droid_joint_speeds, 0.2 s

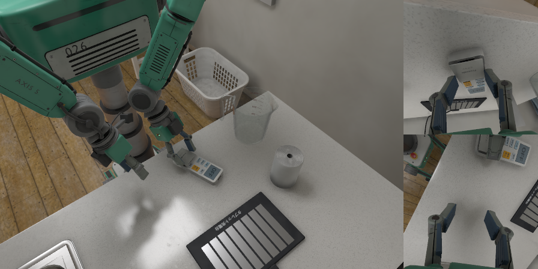R joints 140 6 30 127 -78 -14 -16, 407 -99 101, 19 23 -95, 92 31 26, 51. L joints 124 -11 44 120 77 54 -31, 403 52 39, 45 17 -87, -35 94 1, 47. Torso joints 394. Base. Camera 857 -171 729, -54 34 -77, 58 81 -5

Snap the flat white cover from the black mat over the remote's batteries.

[0.01, 0.01, 0.00, 0.01, 0.00, 0.00, 0.00, 0.56, -0.10, 0.05, 0.04, -0.02, -0.06, 0.11, -0.01, 0.64, -0.002, 0.000, 0.000, 0.00]
